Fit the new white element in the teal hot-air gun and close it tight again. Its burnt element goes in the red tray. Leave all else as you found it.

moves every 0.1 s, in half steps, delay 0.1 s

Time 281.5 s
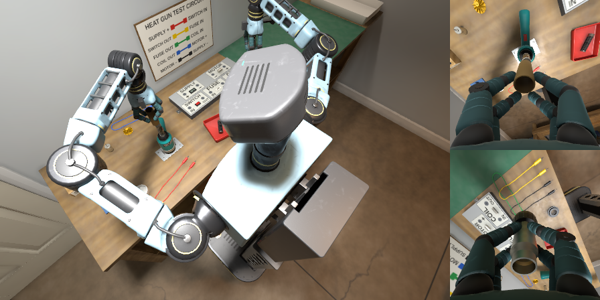C561 R528647463500600500524500403007t519488629i519511629m481511629r481488630e581618414 L431652371500600500595500531024t518520631i519479631m481487629r481513629e420605295

hold
hold
Rt500509497i500483492m500483492r500519490
hold
hold
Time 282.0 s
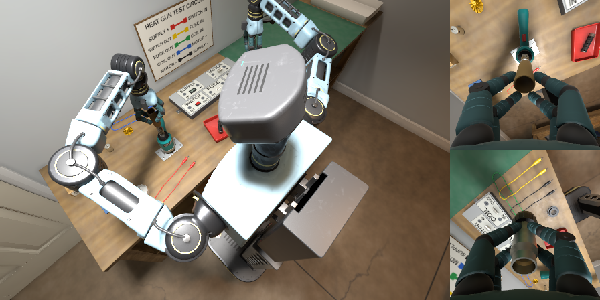C561 R528647463500600500524500403007t519488629i519511629m481511629r481488629e581618414 L431654372500600500595500531024t518520631i519479631m481487629r481513629e420606296

L498502501499500503500
L499506503
L499510503497500503500
L500510500
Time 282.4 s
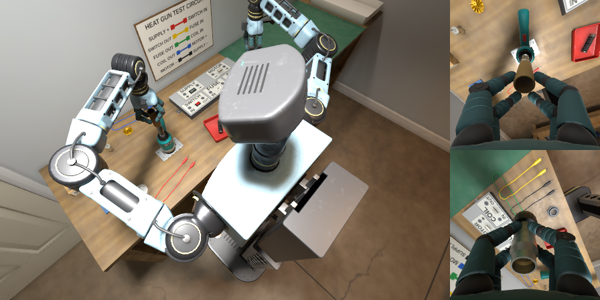C561 R528647463500600500524500403007t519488630i519511629m481511629r481488629e581618414 L431654372499600499595501531024t518520631i519479631m481487629r481513629e420606296

L501510497
L501510496
L501512496
L499512496
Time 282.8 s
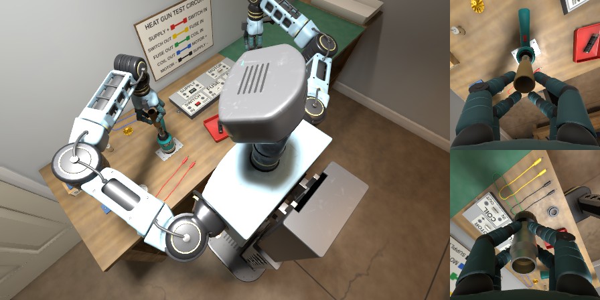C561 R528647463500600500524500403007t519488630i519511629m481511629r481488629e581618414 L431656372498600498595502531024t518520631i519479631m481487629r481513629e420606297

hold
hold
hold
hold
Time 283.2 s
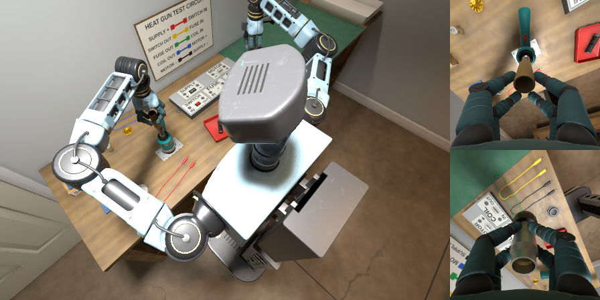C561 R528647463500600500524500403007t519488630i519511629m481511629r481488629e581618414 L431658372498600498595502531024t518520631i519479631m481487629r481513629e420607297

L501518496
L501538497
L501560497
L501572497
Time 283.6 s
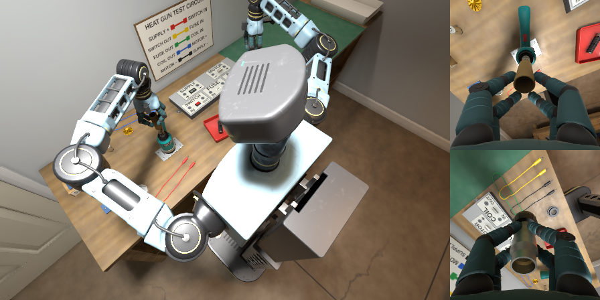C561 R528647463500600500524500403007t519488630i519511629m481511629r481488629e581618414 L431661372498600498595502531024t518520631i519479631m481487629r481513629e420608297

L501570496
L501560496t500496499i500507498
L501544496t500499500i500502499
L501532496t500501500i500499500m500499500r500501500
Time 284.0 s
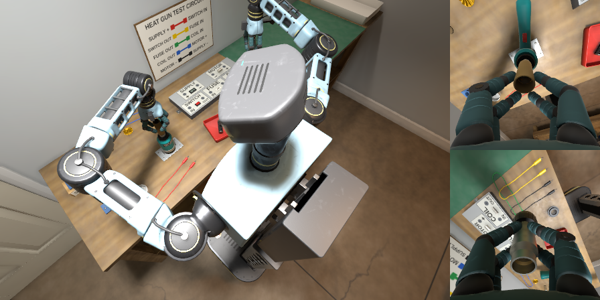C561 R528647463500600500524500403007t519488630i519511629m481511629r481488629e581618414 L431671372498600498595502531025t518520631i519479631m481487629r481513629e419613297

Lt500503500i500497500m500497500r500503500
Lt500505500i500495500m500494500r500506500
Lt500508500i500492500m500489501r500512501
Lt500505500i500495500m500489502r500511502
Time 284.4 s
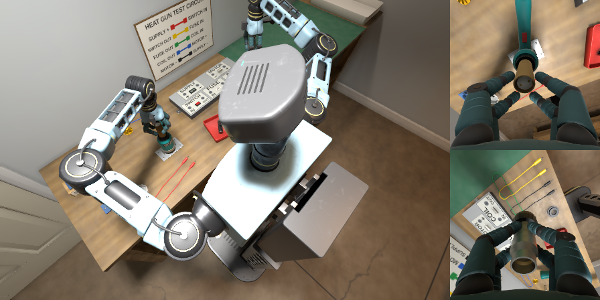C561 R528647463500600500524500403007t519488630i519511629m481511629r481488629e581618414 L431675372498600498595502531032t518524631i519476631m481483629r481516629e418615297

Lm500491502r500509502
Ri501483491m501484492r501519490
R498496494500498500500 L501496497r500503501
R483496483500494500500 L501480497m500498500
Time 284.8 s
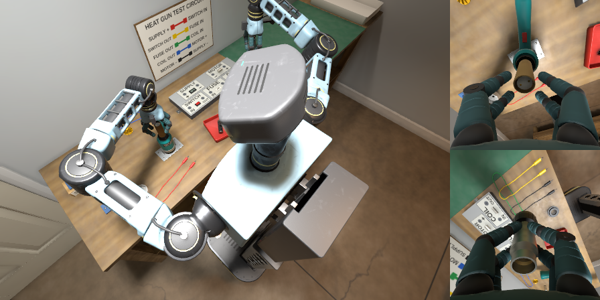C561 R528647463500600500524500403007t519488630i519511629m481511629r481488629e581618414 L431675372498600498595502531040t518528631i519472631m481474631r481526631e418615297

R465496466500486500500 L501458497
R438498439500476500500i501483491m501484492r501519490 L499432496502500499500r500501500
R416498417500468500500t498509496i501483491m501484492r501519490 L496414489t500506500i500495500m500494500r500507500
R400498404500462500500i501483491m501484492r501519490 L484406466t500518500i500483500m500482500r500518500
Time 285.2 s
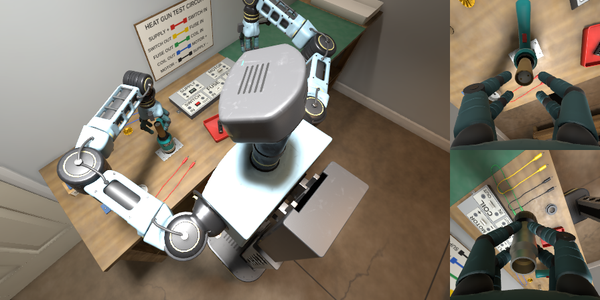C561 R522647458500600500531500405007t519488630i519511629m481511629r481488629e580618414 L431668372498600499595502531040t518528631i519472631m481472631r481527631e419613297

R391498396500458500500i501483491m501484492r501519490 L467412437t500529500i500471500m500471500r500529500e484460444
R388498393501458502500i501483491m501484492r501519490 L450436407t500529501i500468500m500469501r500532500
R385498392501456502500i501483491m501484492r501519490 L438464384i500475499m500475499r500525499
R385498392499456503500i501483491m501484492r501519490e420488509 L431484372499500498500t500512499m500485499
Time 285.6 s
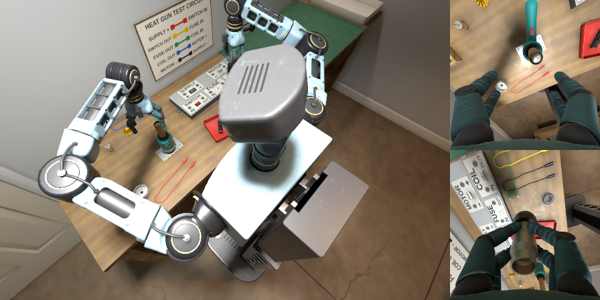C561 R505647443500600501551500414007t519488630i519511629m481511629r481488629e574618416 L426656364499600500595502531098t518558632i519444632m481444632r481556632e416607290

R385498392498456501500i501483491m501484492r501519490e413484505 L429494366
R386498394498458501500i501483491m501484492r501519490 L429500366
R388498393500458500500i501483491m501484492r501519490 L429500366499500498500
R388498393501458502500i501483491m501484492r501519490 L431502370
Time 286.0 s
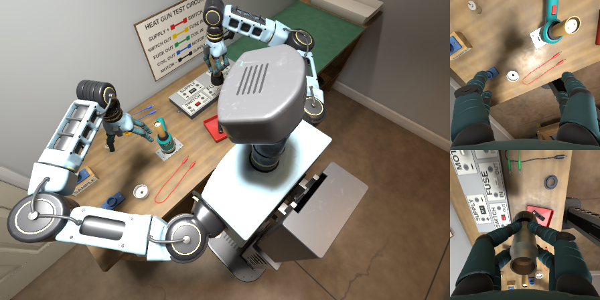C561 R487647427500600500569500428007t519488630i519511629m481511629r481488629e562616417 L415655344499600500595501531112t518565631i519434631m481434631r481566631e411608270

R388498393501456502500i501483491m501484492r501519490 L434500375
R389498395501456502500i501483491m501484492r501519490e389488475 L442502389
R389498395499456503500i501483491m501484492r501519490e384486467 L452500407
R389498397499458503500i501483491m501484492r501519490e385486458 L465500430
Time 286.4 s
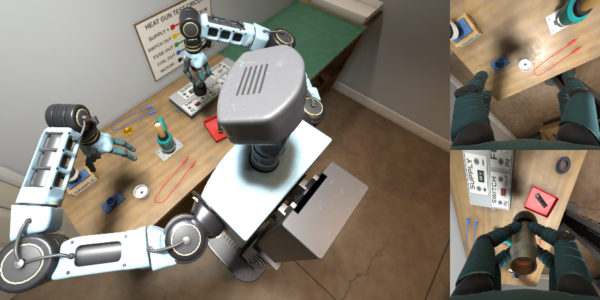C561 R470647411500600501584500446007t519488630i519511629m481511629r481488629e545614415 L404655326500600501595500531112t518566631i519434631m481433631r481566631e411612252

R389498397499458503500i501483491m501484492r501519490e386488449 L476500451
R391498396501456502500i501483491m501484492r501519490e382490438 L487500470
R391498396501456502500i501483491m501484492r501519490e385488426
R392498398501458502500i501483491m501484492r501519490e390488416
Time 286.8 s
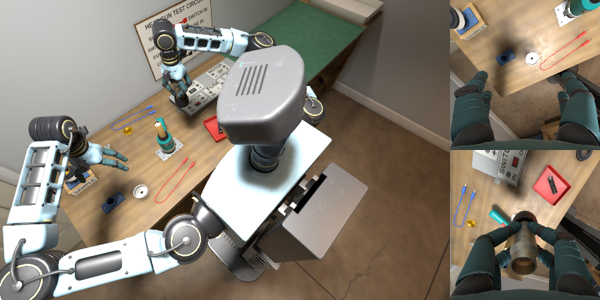C561 R452647396500600500594500466007t519488630i519511629m481511629r481488629e528612409 L400655318500600500595500531112t518566631i519434631m481433631r481566631e413614244

R395500401501460502500i501483491m501484492r501519490
R407502412501462502500i501483491m501484492r501519490
R423508425501468502500i501483491m501484492r501519490
R446522449501476504500i501483491m501484492r501519490
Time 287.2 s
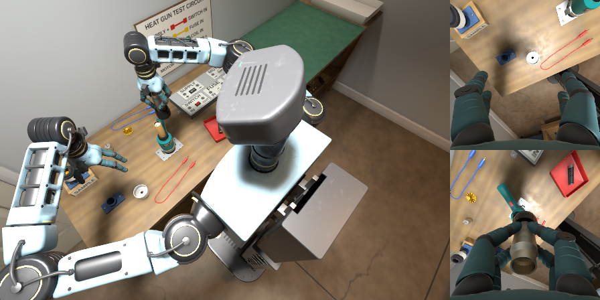C561 R435647381500600500599500487007t519488630i519511629m481511629r481488629e511611395 L400655318500600500595500531112t518566631i519434631m481433631r481566631e413614244

R468536469i501483491m501484492r501519490
R486542486i501483491m501484492r501519490
R496538495i501483491m501484492r501519490
R502526499i501483491m501484492r501519490
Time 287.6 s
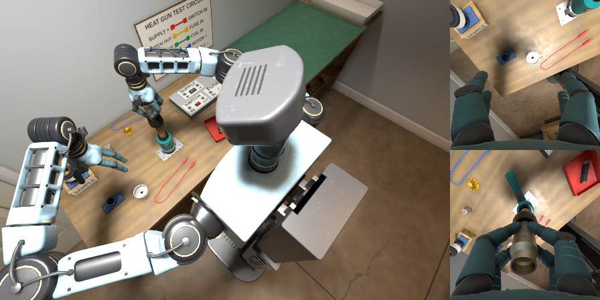C561 R429653376499600501600501495007t519488630i519511629m481511629r481488629e504612388 L400655318500600500595500531112t518566631i519434631m481433631r481566631e413614244

Ri501483491m501484492r501519490
Ri501483491m501484492r501519490
Rt499509496i501483491m501484492r501519490
Ri501483491m501484492r501519490
Ri501483491m501484492r501519490
